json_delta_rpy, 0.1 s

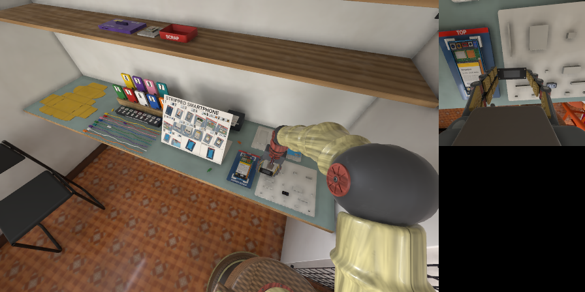R 523 234 864, 0 1 -100, 11 -99 -1, 71. Camera 40 231 1614, 52 31 -79, 52 -86 0

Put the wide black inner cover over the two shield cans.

{"arm": {"position": {"x": 4.9, "y": 16.0, "z": 1.2}, "rotation": {"roll": -0.3, "pitch": 0.2, "yaw": 0.6}, "grip": 0.51}}
